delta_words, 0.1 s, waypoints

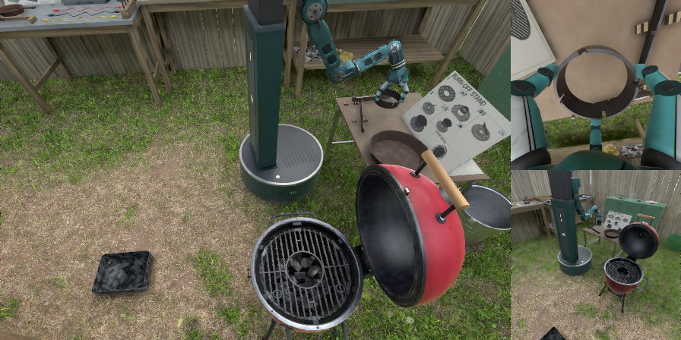R 682 833 1188, 0 100 0, -76 0 66, 119, tips 0 -69 153, 59 34 153, -57 33 153. Base. Camera 1465, -2 77 64, 100 2 0

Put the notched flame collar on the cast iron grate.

R up 2 tipaway 0 close 15t500528500i464479497m535480497 B500500466
